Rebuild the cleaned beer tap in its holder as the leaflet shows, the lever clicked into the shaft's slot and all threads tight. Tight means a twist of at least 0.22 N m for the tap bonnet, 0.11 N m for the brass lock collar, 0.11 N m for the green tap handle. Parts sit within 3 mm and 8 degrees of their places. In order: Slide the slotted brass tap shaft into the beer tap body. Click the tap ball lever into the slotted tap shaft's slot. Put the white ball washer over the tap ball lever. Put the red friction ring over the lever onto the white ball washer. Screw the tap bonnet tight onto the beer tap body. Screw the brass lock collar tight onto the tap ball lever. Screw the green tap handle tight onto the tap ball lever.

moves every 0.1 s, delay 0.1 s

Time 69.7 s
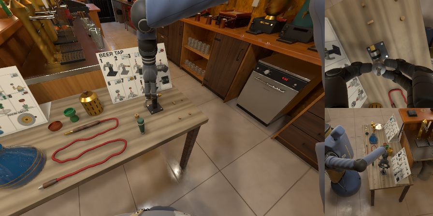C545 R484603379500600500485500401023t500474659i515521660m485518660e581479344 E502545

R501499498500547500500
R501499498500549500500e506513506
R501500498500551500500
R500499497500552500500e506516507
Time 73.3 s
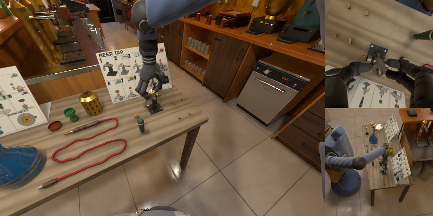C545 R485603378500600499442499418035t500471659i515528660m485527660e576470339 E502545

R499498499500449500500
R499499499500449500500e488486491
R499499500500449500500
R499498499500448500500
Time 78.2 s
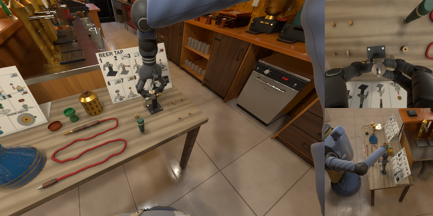C545 R485603379500600499401499484023t500474658i515520660m485519660e584486347 E502545

R499499498500550500500
R499499498501550500500
R499499498501550500500e504514506
R498499498500549500500
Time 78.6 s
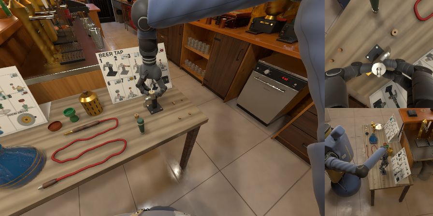C545 R485603379499600500416499554023t500474658i515520660m485519660e586492350 E502545

R498499498500544500500e498498499
R498499498500538500500i500495498m500494497e494482492
R498498498500527500500t500503499i500498499m500497499
R499499498500515500500t500499500i500500501m500500501e499496499
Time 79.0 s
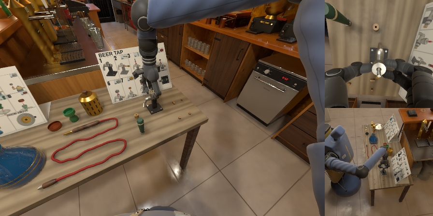C545 R484603379500600500462500592023t500474658i515520660m485519660e585489348 E502545

Rt500498500i500502500m500501500
Rt500497500i500503500m500503500
R499499498500500500500t500496500i500504499m500504499
Ri500506500m500508500
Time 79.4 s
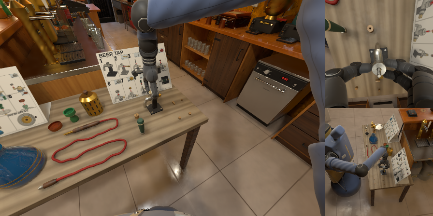C545 R485604378500600500469500595028t500472658i515522660m485521660e585489348 E502545

Rt500499500m500508500
Rt500501500m500505500
R499499500500492500500m500501500
R499498500500479500500m500499500
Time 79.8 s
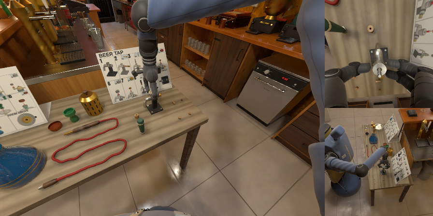C545 R485604378500600500469500595036t500470658i515527660m485529660e585488348 E502545

R499498499500466500500e497492496
R499498499500456500500
R499499499500450500500e495488494
R499499499500448500500
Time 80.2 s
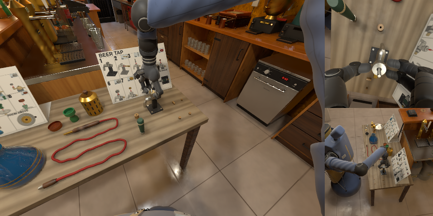C545 R484603378499600500425500566035t500471658i515528660m485528660e583484346 E502545

R499499499500448500500e493486494
R499499499500449500500
R499498499500448500500e492486493
R500499499500449500500
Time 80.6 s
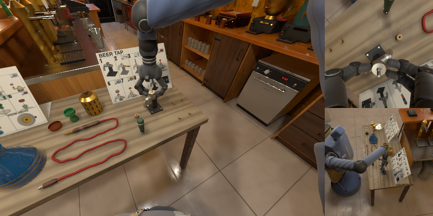C545 R484603378499600499400499498035t500471658i515528660m485528660e580478343 E502545

R500499499500448500500e492486492
R499499499500449500500
R499499499500449500500e489485492
R499499499500449500500
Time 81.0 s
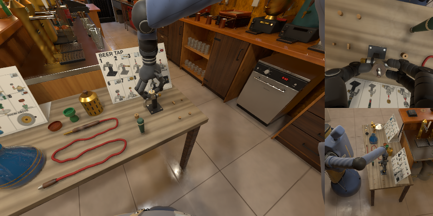C545 R484603378500600499428499430035t500471658i515528660m485528660e577471340 E502545

R499498499500448500500
R499498499500448500500e489486491
R500499500500448500500
R499499500500448500500e487485490
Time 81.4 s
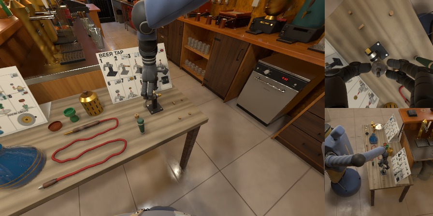C545 R484603378500600499495499400035t500471658i515528660m485528660e572465335 E502545

R500499499500449500500
R499498499500449500500
R499499499500449500500e487486489
R500499499500448500500
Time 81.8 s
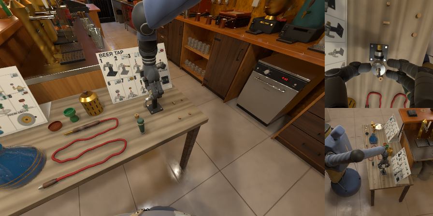C545 R484603378501600499564499423035t500471658i515528660m485528660e566458331 E502545

R500498499500448500500
R499498499500448500500e486487489
R499499499500449500500
R499499499500448500500e484487488
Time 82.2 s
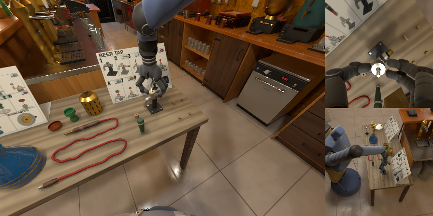C545 R485603379501600500599499488035t500471658i515528660m485528660e560452326 E502545

R499499499500447500500
R500498499500447500500e483488488
R500499499499446500500
R499498500499450500500t500505500i500495500m500495500e492496495
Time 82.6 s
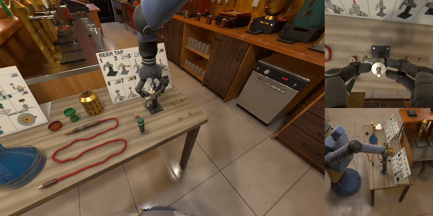C545 R485603378501600501580499560035t500471658i515528660m485528660e553447320 E502545

R499499499500459500500e509507508
R500499499500472501500i500495500m500495500e520513514
R500499500500485501500t500498500i500495500m500495500e517512513
R499499500500494500500i500499500m500495500
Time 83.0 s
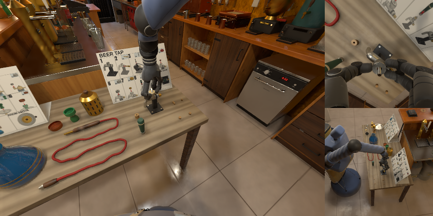C545 R485603378499600500539500592027t500474659i515523660m485523660e558449323 E502545

R498499499i500501500m500495500e502505505
Rm500495500
Rt500503500i500498500m500499500
Rt500505499i500496499m500498499
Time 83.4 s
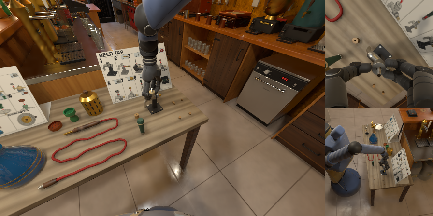C545 R485603379500600500536500593027t500472659i515523660m485519661e558450324 E502545

R499499499500507500500t500508497i500494498m500496497e509510510
R499499499500519500500t500505497i500496498e519518517
R499500499500532500500t500506498i500495498m500495498
R499500499500543499500t500506498i500495498m500494498
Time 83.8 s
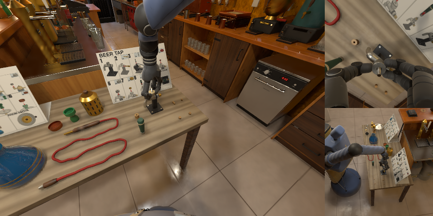C545 R485603379499600500552500585023t500474658i515521660m485518660e564455328 E502545

R498499499501550499500t500507497i500494498
R498499499501552500500t500508497
R499499499500552500500
R499500500500552500500m500494497e511517513
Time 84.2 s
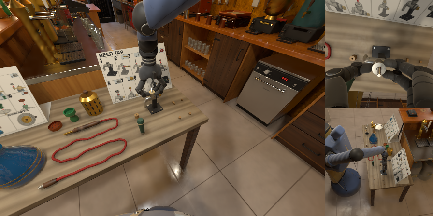C545 R485603378500600501595500531022t500475658i515520660m485518660e570462333 E502545

R499499500500551500500
R499499500501551500500
R500500500500552500500e509517511
R500499500500552500500
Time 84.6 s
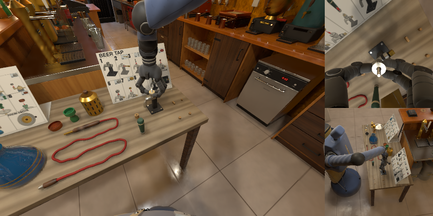C545 R484603378500600500591500458022t500475658i515520660m485518660e575468338 E502545

R500499500500552499500
R500499499500552499500
R500499499500552500500e508517510
R500500499500552500500
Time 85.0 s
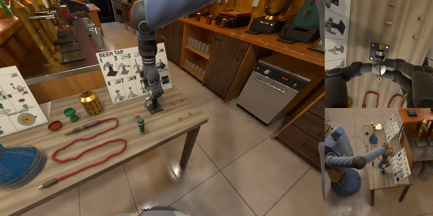C545 R484603378500600500537500407022t500474659i515520660m485518660e578474342 E502545

R500499499500551500500
R500499499500549500500e507515508
R501499498500547500500e503506503
R500499498500547500500
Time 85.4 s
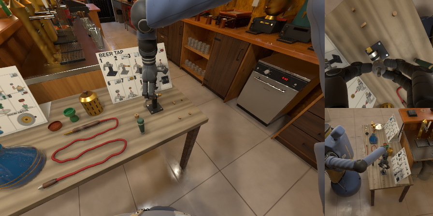C545 R484603378500600499467499406022t500475658i515520660m485518660e581479344 E502545

R500499498500549500500e505511506
R500499498500551500500
R500499498501551500500
R500499497501551500500e506516507
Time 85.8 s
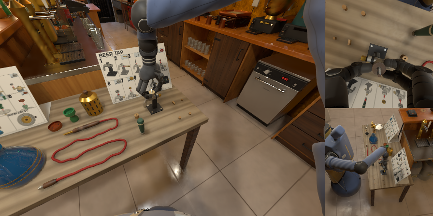C545 R484604379500600499413499451022t500475659i515520660m485518660e583485347 E502545

R500499497500551500500
R499499497500552500500e504515506
R499499497500551500500
R498499497500550500500e504514506
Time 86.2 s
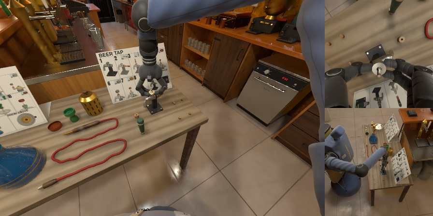C545 R485603379500600500403500523022t500475658i515520660m485518660e585490349 E502545

R498499497500549500500
R498499497501549500500e502512505
R498499498501544500500e498497499
R498499498500537500500t500506497m500494498e494482493
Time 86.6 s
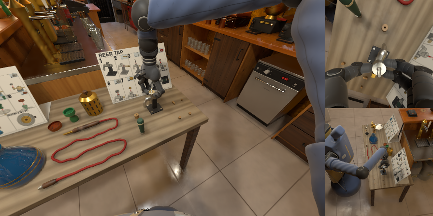C545 R485603378499600500441500581022t500475658i515521660m485518660e586493350 E502545

R498499498500525500500t500503499i500497499m500498499
R498499498500513500500t500499500i500501500m500501500
R498499498500505500500t500498500i500502500m500501500
Rt500497500i500503500m500502500
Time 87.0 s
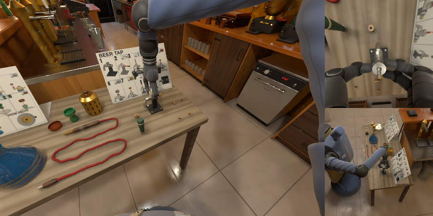C545 R485604378499600500469500595024t500474659i515522660m485520660e585490349 E502545

Rt500496500i500504500m500504500
Rt500496500i500505500m500508500
Rt500499500m500508499
R499499500500499500500m500505500
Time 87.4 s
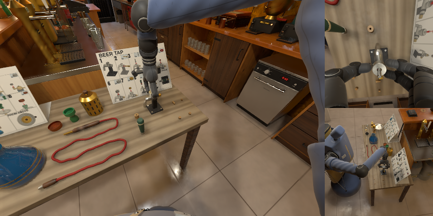C545 R484604378499600500469500595034t500470659i515526660m485526660e585490349 E502545

R499499500500489500500m500501500e499496498
R499498499500477500500m500499500
R499497499500464500500
R500498499500454500500e496489495
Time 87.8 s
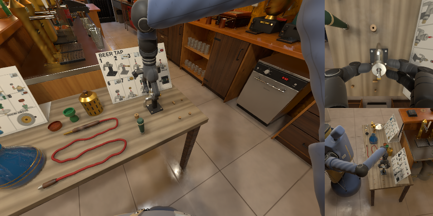C545 R484603378499600500449500586035t500471659i515527660m485528660e584487348 E502545

R500499499500449500500
R499499499500448500500e494486494
R499499499500449500500
R499499499500449500500e493487494
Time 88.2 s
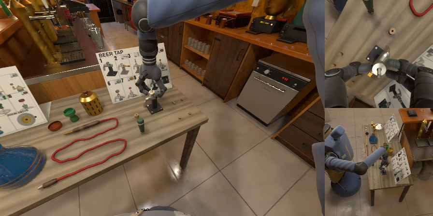C545 R484604378499600499405500530035t500471659i515527660m485528660e582481345 E502545

R499499499500449500500
R499498499500448500500e492486493
R500499499500448500500
R499498499500449500500e491485492
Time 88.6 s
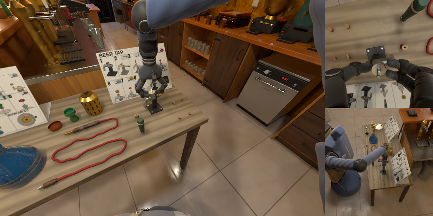C545 R484604378500600499410499457035t500471659i515528660m485528660e579475342 E502545

R499499499500449500500
R499498500500449500500e489485491
R499499500500449500500
R499499499500448500500
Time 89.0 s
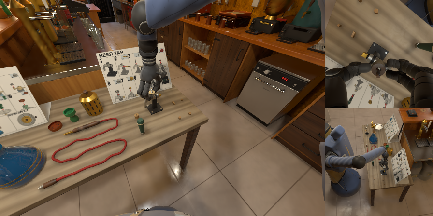C545 R484604378500600499462499407035t500471659i515527660m485528660e574468338 E502545

R500499498500448500500e489486491
R500498499500448500500
R499498499500449500500e487485489
R499499499500449500500
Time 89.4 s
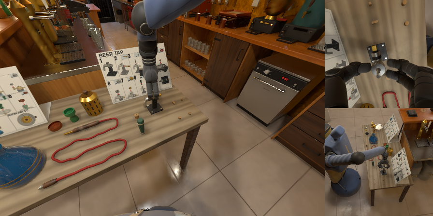C545 R485603378501600499536499407035t500471659i515528660m485528660e569462333 E502545

R499499499500448500500e487486490
R500499500500448500500
R500499499500449500500e486487489
R499499499500449500500
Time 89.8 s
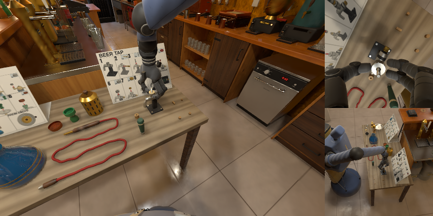C545 R485604379501600500590499456035t500471659i515528660m485528660e563455329 E502545

R499498499500449500500e485487488
R499498499500448500500
R499499499499447500500e484488489
R500499499499446500500
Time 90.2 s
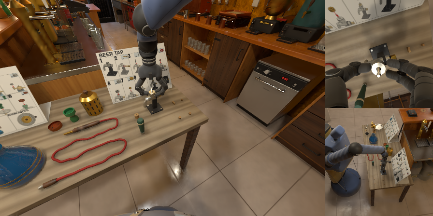C545 R485603378501600501596499528035t500471659i515528660m485528660e556449323 E502545

R500499499500446500500t500502500i500498500m500498500
R499498500500452501500t500505500i500495500m500495500e496497497
R499499499500461500500e512509510
R500499500500475500500t500499500i500495500m500495500e519514515
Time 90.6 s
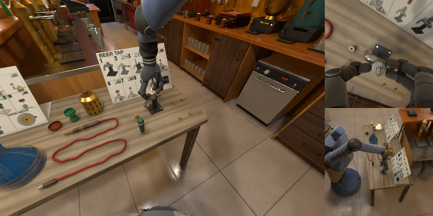C545 R485603379500600500552500585030t500473659i515525660m485525660e555448322 E502545

R500500500500487500500i500499500m500495500e515512512
R498499499500495500500m500495500
R498499498i500501500m500495500
Rm500495500
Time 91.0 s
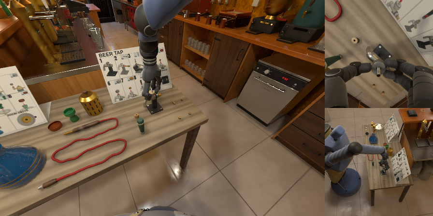C545 R485603378500600500536500593028t500471659i515523660m485520660e558450324 E502545

Rt500505499i500497499m500498499
Rt500510496i500493497m500494496
Rt500514494i500489495m500490494
R499499499500510500500t500510495i500492496m500491495e514514513
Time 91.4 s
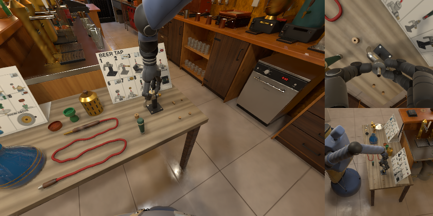C545 R485603378500600500536500593023t500475658i515521660m485519660e558450324 E502545

R499499499500523500500t500509497i500493498m500492497e523521520
R499499500500536500500t500509496i500492497m500491496
R499499499500545500500t500511495i500491496m500490495
R499500499501551500500t500513494i500490496m500489495
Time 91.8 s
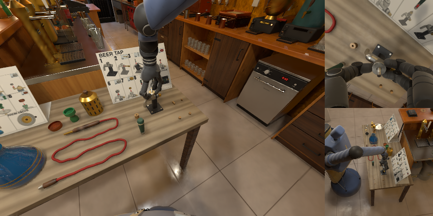C545 R484604378500600500568500574022t500475658i515521659m485518660e567458330 E502545

R499499500500552499500
R499499500500551499500e509516512
R499499500500551500500
R499499500501552500500e510516511
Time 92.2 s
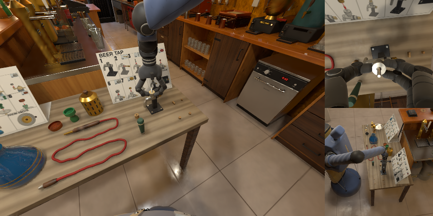C545 R484604378500600500600500508022t500475658i515520659m485518660e572464335 E502545

R500499500500551500500
R500499500500551500500
R500499500500551500500e509517511
R500499499500552499500
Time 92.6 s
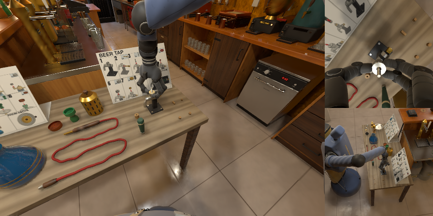C545 R484604378500600500579500439022t500475658i515520659m485518660e576471339 E502545

R500499499500551500500
R500499499500551500500e509517509
R501499499500552500500
R500499499500552499500
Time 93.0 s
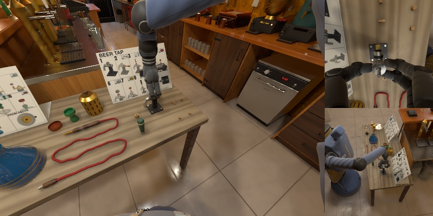C545 R484604378500600500517500401022t500475658i515520660m485518660e580477343 E502545

R500499498500551500500e507516509
R500499498501551500500
R500499498501549500500e506512506
R500499498500542500500e502505502
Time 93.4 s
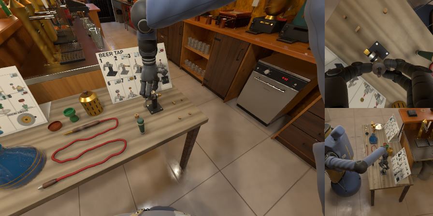C545 R484604379500600500446500416022t500475658i515520660m485518660e582483346 E502545

R500499497500533500500
R500499497500529500500
R500499497500528500500e504509504
R500499497500528500500
